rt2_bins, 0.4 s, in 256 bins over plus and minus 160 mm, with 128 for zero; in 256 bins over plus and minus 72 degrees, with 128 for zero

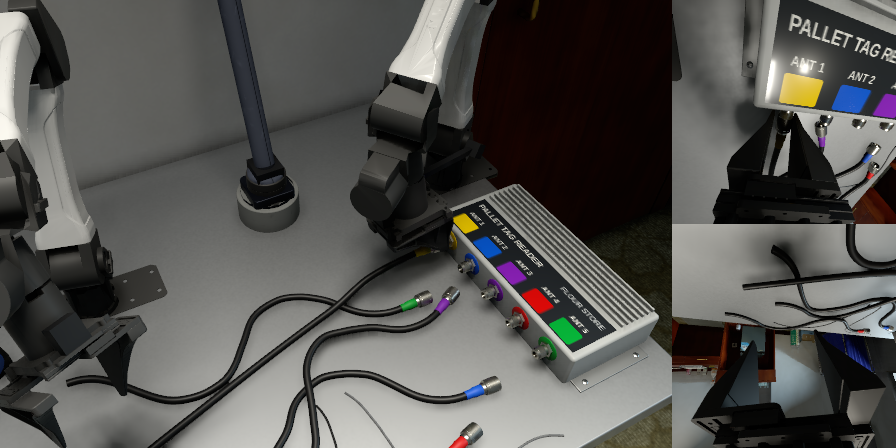R 318 -332 127, 58 22 -79, -46 88 -9, 75. L 214 186 42, 15 14 -98, 99 1 16, 24. Camera 742 -267 747, -63 33 -70, 46 89 0

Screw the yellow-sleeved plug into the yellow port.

0 128 128 128 128 128 128 0 134 128 118 128 121 128 175
